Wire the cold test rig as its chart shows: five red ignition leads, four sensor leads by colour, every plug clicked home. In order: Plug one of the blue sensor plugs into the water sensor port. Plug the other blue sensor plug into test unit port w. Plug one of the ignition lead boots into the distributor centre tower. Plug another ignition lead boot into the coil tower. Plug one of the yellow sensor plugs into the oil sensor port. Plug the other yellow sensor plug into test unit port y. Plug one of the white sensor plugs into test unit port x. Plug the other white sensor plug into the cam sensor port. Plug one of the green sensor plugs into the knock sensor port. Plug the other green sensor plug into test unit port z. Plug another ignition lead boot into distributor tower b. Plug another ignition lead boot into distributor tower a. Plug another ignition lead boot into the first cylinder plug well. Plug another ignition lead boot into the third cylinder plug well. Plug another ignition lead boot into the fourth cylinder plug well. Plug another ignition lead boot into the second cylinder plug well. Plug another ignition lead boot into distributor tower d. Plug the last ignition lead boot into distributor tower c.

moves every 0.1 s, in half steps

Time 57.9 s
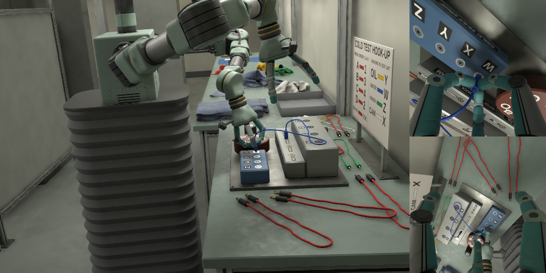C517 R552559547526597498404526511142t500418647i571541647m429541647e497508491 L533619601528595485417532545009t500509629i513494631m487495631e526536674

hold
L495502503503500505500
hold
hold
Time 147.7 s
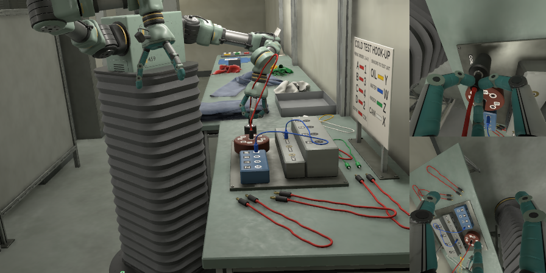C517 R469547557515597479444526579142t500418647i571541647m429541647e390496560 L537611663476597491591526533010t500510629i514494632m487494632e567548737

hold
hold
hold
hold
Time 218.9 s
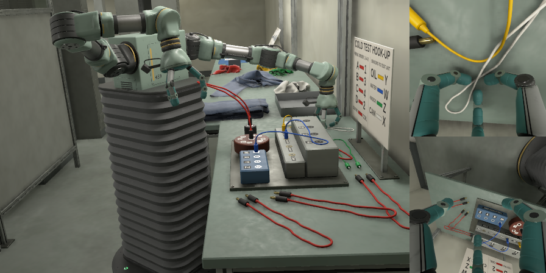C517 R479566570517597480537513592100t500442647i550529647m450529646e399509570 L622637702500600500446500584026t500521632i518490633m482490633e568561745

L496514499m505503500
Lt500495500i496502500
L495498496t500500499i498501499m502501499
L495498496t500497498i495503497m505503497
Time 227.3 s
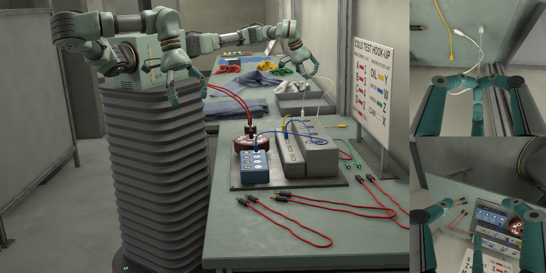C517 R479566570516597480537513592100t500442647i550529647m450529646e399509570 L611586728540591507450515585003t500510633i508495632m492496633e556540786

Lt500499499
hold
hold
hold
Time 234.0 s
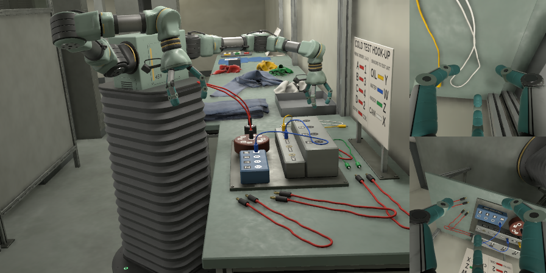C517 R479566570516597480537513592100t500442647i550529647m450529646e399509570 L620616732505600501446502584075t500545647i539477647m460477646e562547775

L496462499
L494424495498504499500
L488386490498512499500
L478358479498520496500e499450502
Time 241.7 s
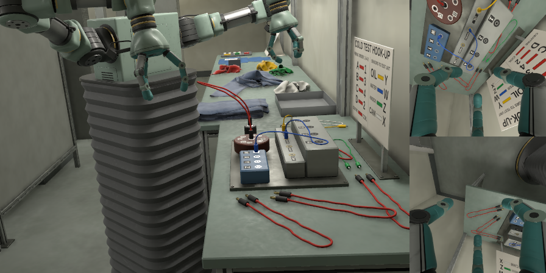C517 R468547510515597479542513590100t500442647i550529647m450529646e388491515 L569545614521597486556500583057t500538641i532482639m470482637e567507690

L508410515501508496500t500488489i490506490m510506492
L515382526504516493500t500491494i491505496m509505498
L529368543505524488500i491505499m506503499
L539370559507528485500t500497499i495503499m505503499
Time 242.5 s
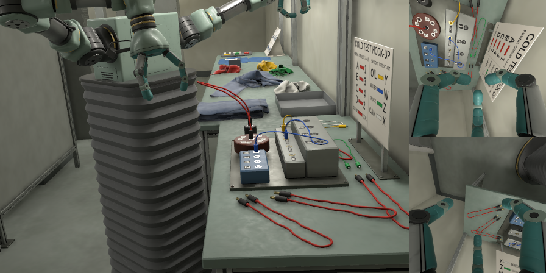C517 R468547510515597479542513590100t500442647i550529647m450529646e388491515 L582513632531594485576485564028t500523632i518489632m481489632e560491701

L580470613514538480500t500500499i498501499m502501499e487528568
L582490617515538479500t500498499i496503498m504503498e494550563
L582512617514536480500t500499502i502499502m499499502
L582530614517534480500t500498500i499501500m501501500
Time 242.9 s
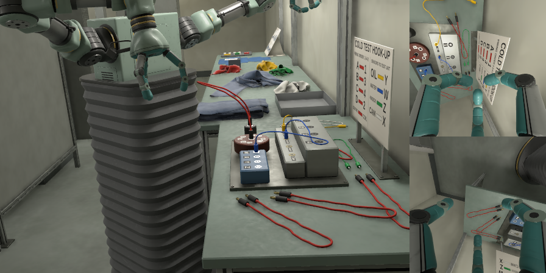C517 R468547510515597479542513590100t500442647i550529647m450529646e388491515 L596511651538591486585472545023t500521632i516491632m484491632e558497713

L577548610516534482500t500500501i502498502m498498502
L574562607516532482500m498499501
L569576601516530482500i502499501
L566588595516528482500
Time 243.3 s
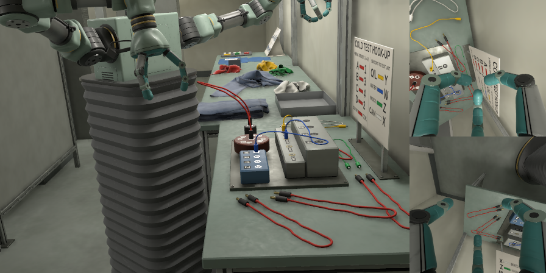C517 R468547510515597479542513590100t500442647i550529647m450529646e388491515 L607520666543589486588462529025t500521632i517490633m482490633e556510724

L561600589517528483500
L556608582516526485500
L552618575514526486500
L547624569512524486500
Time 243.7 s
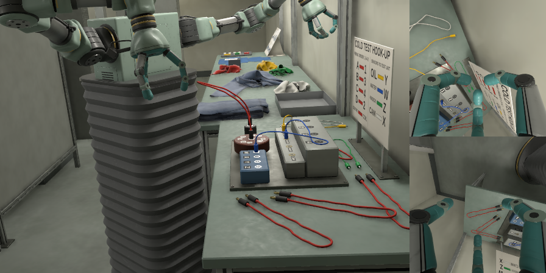C517 R468547510515597479542513590100t500442647i550529647m450529646e388491515 L618540681548587487588453510026t500521632i518490633m482490633e549519735

L542632562512522486500
L536636557512520486500
L531642550510518488500
L526644543509516489500
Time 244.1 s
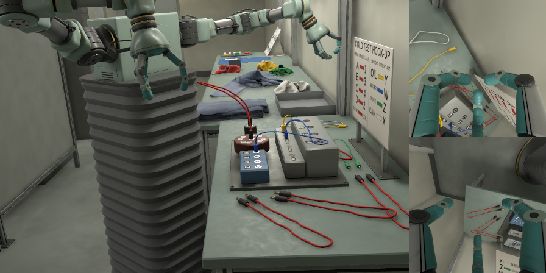C517 R468547510515597479542513590100t500442647i550529647m450529646e388491515 L625562690553584487585447498026t500521632i518490633m482490633e541522743

L523648535508514491500
Re506500500 L519650530509514492500e500516500
L515654526508512494500
L513654522506510492500
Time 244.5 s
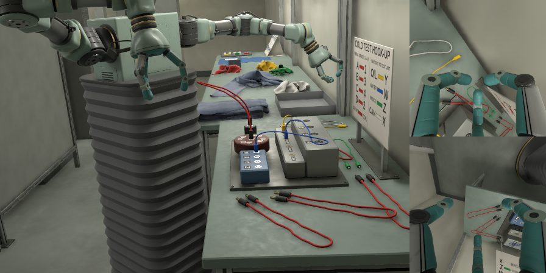C517 R468547510515597479542513590100t500442647i550529647m450529646e389491515 L629587695555582487582444489026t500521632i518490633m482490633e540524744

L510654519505510494500
L506654515505510494500
L504654511504508495500
L500650506504506495500
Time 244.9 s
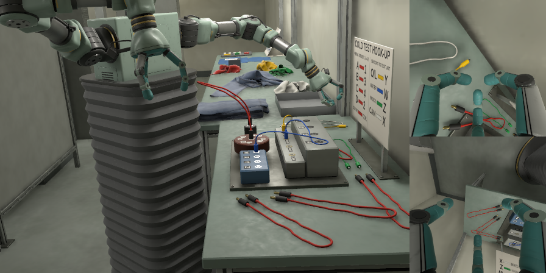C517 R468547510515597479542513590100t500442647i550529647m450529646e388491515 L631609698557581487580442483026t500521632i518490633m482490633e545527739

L497628503
L496598502
L496556502500500500500
L496526502
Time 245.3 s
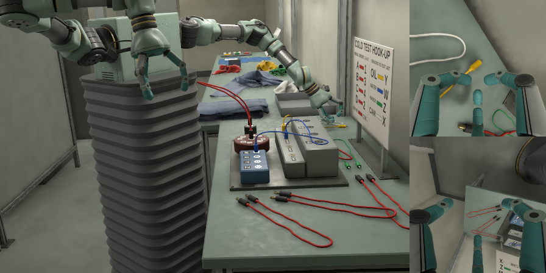C517 R468547510515597479542513590100t500442647i550529647m450529646e388491515 L631628698557581487579441482026t500521632i518490633m482490633e551532732

hold
hold
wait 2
L498496499
L500498500
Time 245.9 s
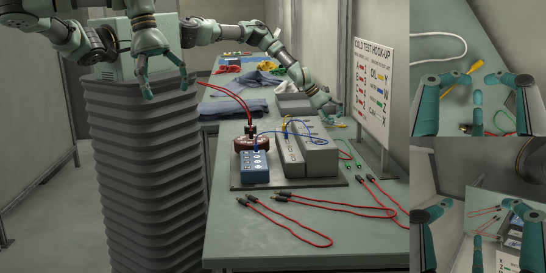C517 R468547510515597479542513590100t500442647i550529647m450529646e388491515 L631629698557581487579441482026t500521632i518490633m482490633e551533731

L513506503500502500500
L526516506500504500500
L536522510500506500500
L539522510500506500500
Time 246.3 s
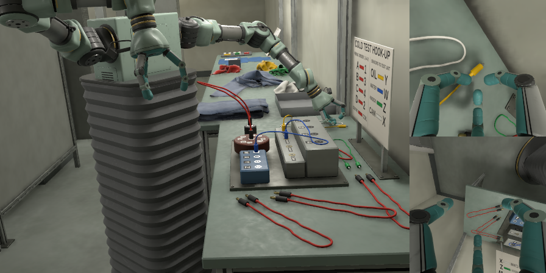C517 R468547510515597479542513590100t500442647i550529647m450529646e388491515 L634631699557581486579442481026t500521632i518490633m482490633e553535727

L536518507
L526518504500504497500
L514518502
L504516501
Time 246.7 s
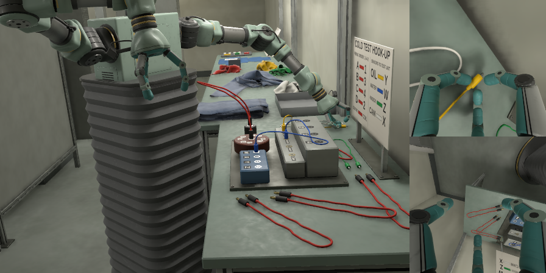C517 R468547510515597479542513590100t500442647i550529647m450529646e388491515 L639635700557581484578441479026t500521632i518490633m482490633e557538721

L497512500500500500500t500492500i493504500m507504500
L496508499t500499499i499500499m502501499
L497508497t500496498i495502497m505503497
L498508496t500496500i495501500m504502500e498512496
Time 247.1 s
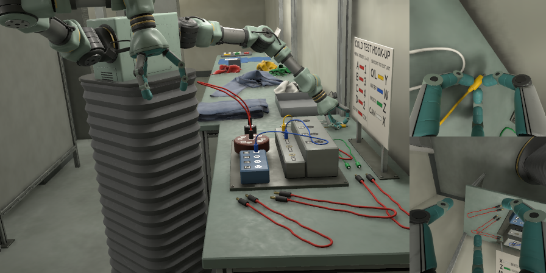C517 R467547510515597479542513590100t500442647i550529647m450529646e388491515 L639637701557581485578441479018t500517632i516493631m486492631e557539720

Lt500497501i497500502m503502501e498514499
L495508496t500497501i502497502m499499501
L495510496t500499500i498498500m502500500
Lt500497498i495500497m505502497
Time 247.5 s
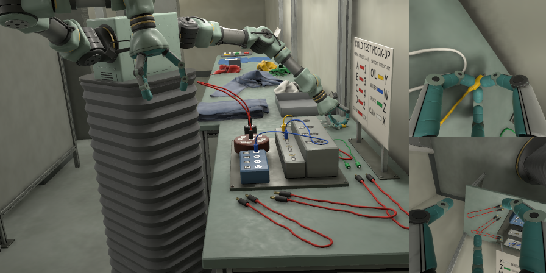C517 R467547510515597479542513590100t500442647i550529647m450529646e389491515 L640637701557581485578441479013t500514632i514494632m487493632e557540720

L495506496i495501498
L495496496
L495484496i494500498m505502497
L495472496t500497499i493501497m506502496
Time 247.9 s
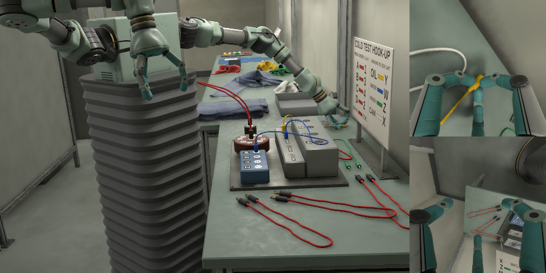C517 R468547510515597479542513590100t500442647i550529647m450529646e389491515 L640636700557581485578442478011t500512631i514495631m487494632e557540721

L497460497i492501497m507503496
L494450500t500497499i492502496m508503496
L494446498i491502495m509503495
L493452499t500497499i491503494m510503494
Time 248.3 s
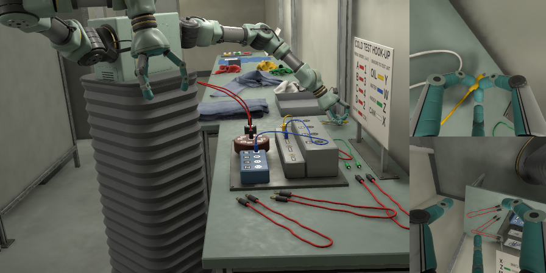C517 R468547510515597479542513590100t500442647i550529647m450529646e388491515 L640630700557581484578441479009t500510630i514495632m487495632e555536725

L496464499t500498499i490503494m510504493
L497478500t500498498i489503493m511504492
Lt500497498i488504492m512505492
Lm512505491
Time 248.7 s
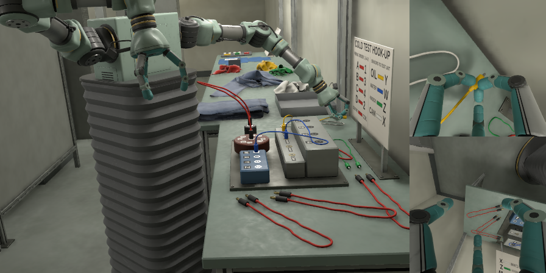C517 R468547510515597479542513590100t500442647i550529647m450529646e388491515 L640626700557581484578441479008t500509629i514495632m487495632e554534727

Li487504491m513505490
hold
Lt500498500
Li486503491m514505490
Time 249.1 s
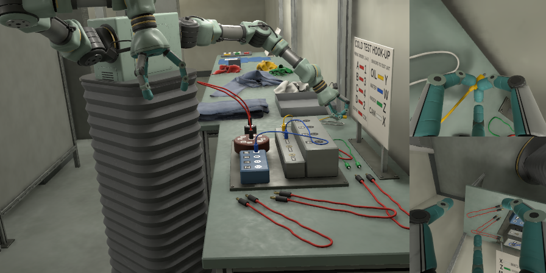C517 R468547510515597479542513590100t500442647i550529647m450529646e388491515 L639626700557581484578441479008t500508628i514496632m487495632e554534727

L496496499
L494496498
hold
Lt500499500
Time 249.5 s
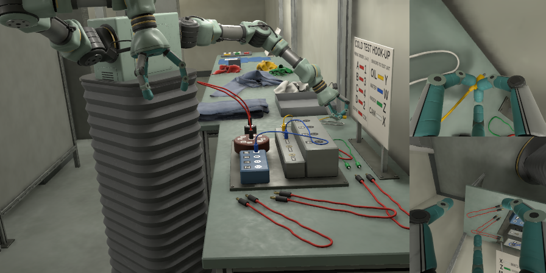C517 R468547510515597479542513590100t500442647i550529647m450529646e388491515 L639626700557581484578441479008t500508628i514496632m487495633e554534727

hold
Lm514506489
Lt500499501
L496492499
L495476496503502500500i485502490
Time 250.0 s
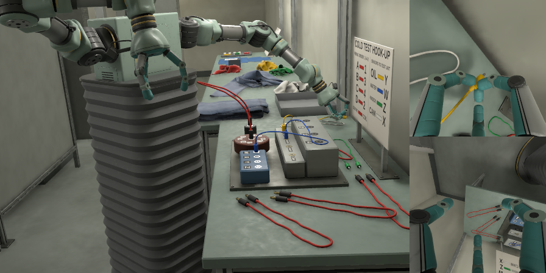C517 R468547510515597479542513590100t500442647i550529647m450529646e388491515 L639626700557581484578441479008t500508628i514496632m487495633e554534727

L491452492506504500500
L477426475516512500500
L460406458527520499500
L442400435538528498500
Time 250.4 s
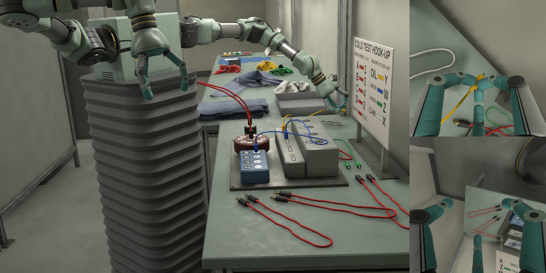C517 R468547510515597479542513590100t500442647i550529647m450529646e388491515 L635615696555582488576444468008t500508629i513496632m487495633e551530732

L431406423543532499500
L422420413544532501500m515505488
L417432406543532502500
L412442399543532502500
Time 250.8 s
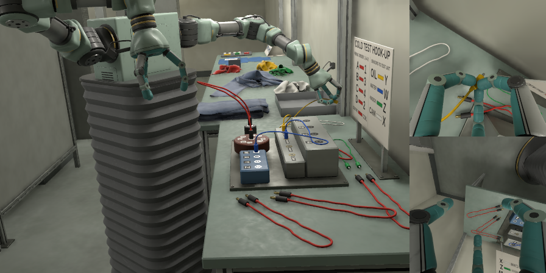C517 R468547510515597479542513590100t500442647i550529647m450529646e388491515 L624603682554584498568455443008t500508629i513496632m487495633e549527734

L409450397541532504500
L406458394540532505500t500500501i485501490e546494437
L405464393540532505500e552492421
L403470392540532508500e557488404
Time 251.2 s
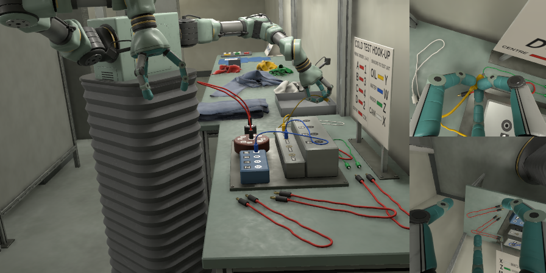C517 R468547510515597479542513590100t500442647i550529647m450529646e388491515 L611597667553585506559469425008t500508629i513496632m487495633e555526727

L402474390540532508500
L402478390539530510500
L402482390539530510500
L402484390539530510500
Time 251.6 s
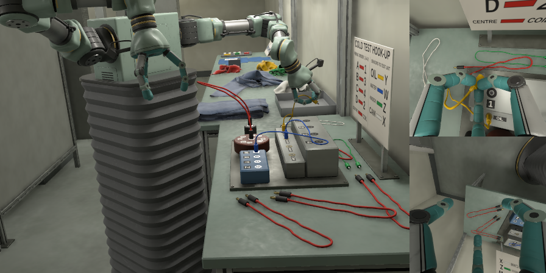C517 R468547510515597479542513590100t500442647i550529647m450529646e388491515 L596593650551585516546489412008t500508629i513496632m487495633e564524709

L402488390539530512500
L402490390539530512500
L402494390538530514500
L402498390538530514500i484501490
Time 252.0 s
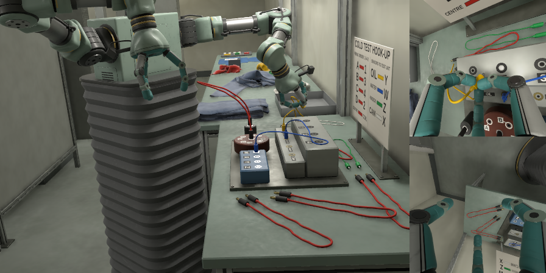C517 R468547510515597479542513590100t500442647i550529647m450529646e388491515 L580592632549584525530512405008t500508629i513496632m487495633e569520681

L403500392537530515500
L402504393538530517500m516504488
L402508393537530518500
L402512393536530520500
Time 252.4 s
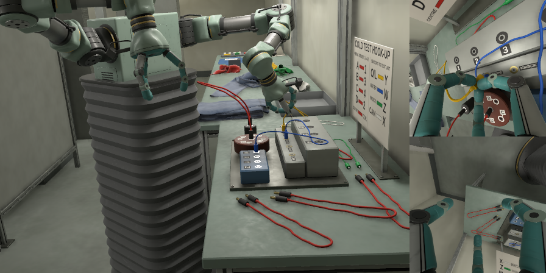C517 R468547510515597479542513590100t500442647i550529647m450529646e388491515 L563593612546581536509536407008t500508629i513495632m487495633e566517652

L405518393536530520500t500501502
L406522394536530523500
L408528398536530523500
L410534402537530524500t500500501
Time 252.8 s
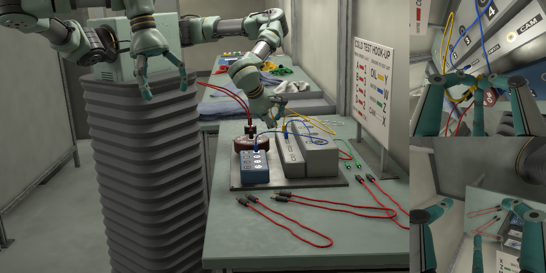C517 R467547510515597479542513590100t500442647i550529647m450529646e388491515 L548597595543578545489554417009t500509630i513495632m487495633e555520627

L413542405536530525500
L420554411538530527500
L428564421536530528500
L447568442530526523500
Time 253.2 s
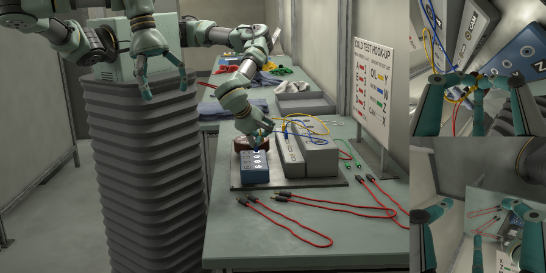C517 R467547510515597479542513590100t500442647i550529647m450529646e388490515 L535606580540573555467567434009t500509630i513495632m487495633e539530609

L464564465521518518500
L483546486511510509500
hold
hold
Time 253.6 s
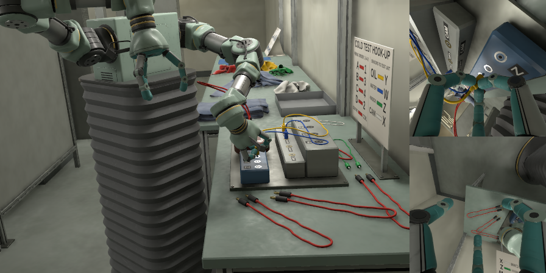C517 R467547510515597479542513590100t500442647i550529647m450529646e388490515 L532613577539572558460570441009t500509630i513495632m487495633e530541604

hold
hold
hold
Li484500490
hold
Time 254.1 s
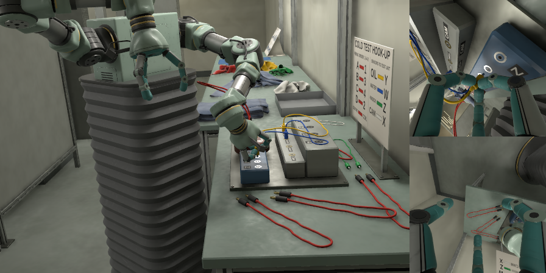C517 R467547510515597479542513590100t500442647i550529647m450529646e388490515 L532614577539572558459570441009t500509630i513495632m487495633e530541604

L502498504
L503498505
hold
hold
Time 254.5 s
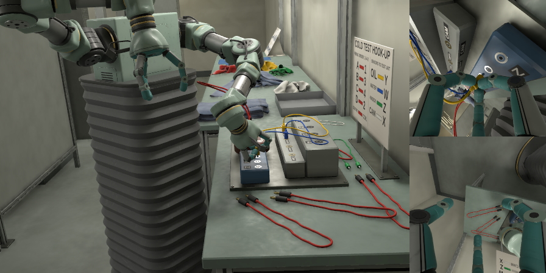C517 R467547510515597479542513590100t500442647i550529647m450529646e388490515 L533614577539572558459570441009t500509630i513495632m487495633e531541604

hold
L500500503495500503500
L500504500488500508500
L500506500482500511500m516504487
L503506500482500511500
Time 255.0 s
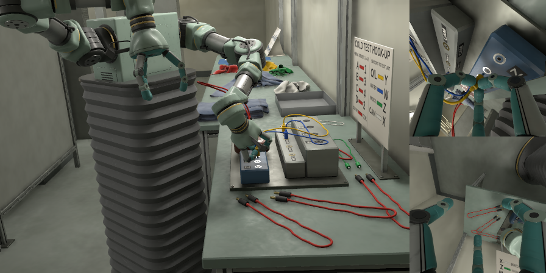C517 R467547510515597479542513590100t500442647i550529647m450529646e388490515 L533615577537576554457565438009t500509630i513495632m487495633e533542606

L502508504488500508500
L502508507493500505500
L498508512
L498506512
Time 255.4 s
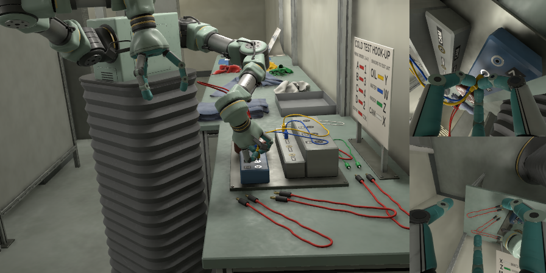C517 R468547510515597479542513590100t500442647i550529647m450529646e388490515 L533616577534580550455561434009t500509630i513495632m487495633e536543609

L499504510
L499504507
hold
L500502503499500502500i485501490
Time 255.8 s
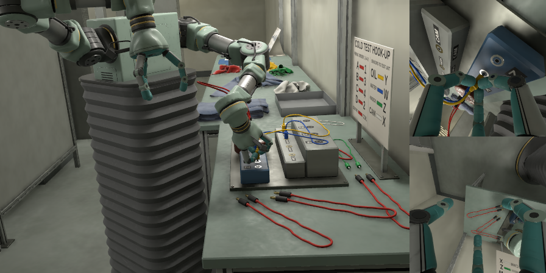C517 R467547510515597479542513590100t500442647i550529647m450529646e388490515 L533617578534580550455560434009t500509630i513494632m487495632e537544610

L499502502490500505500
L499502502482500511500t500499500
L499502502476500516500m517503488
L500500503473500519500
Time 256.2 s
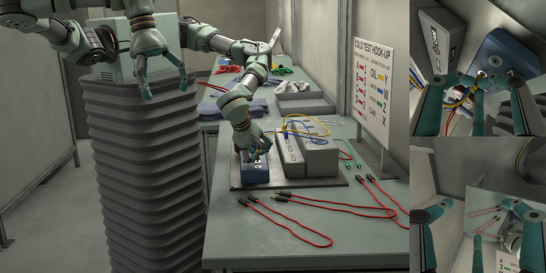C517 R467547510515597479542513590100t500442647i550529647m450529646e388490515 L532618578530584544452554430009t500509631i513493632m487495631e540545613

L502500501472500521500
L500500500470500519500t500497496i487507491m513505492
L500502500469500521500
L500502500470500519500
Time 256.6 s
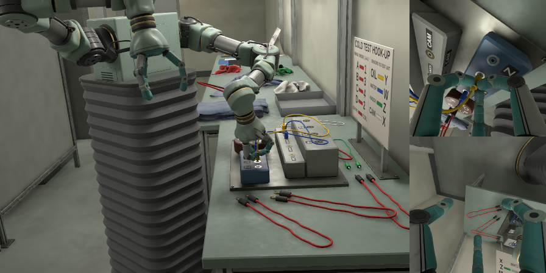C517 R467547510515597479542513590100t500442647i550529647m450529646e388490515 L532618577521593530447537423008t500507628i514494632m487496631e547548622

L499502502480500514500t500498499i487505491
hold
hold
Lm514503492
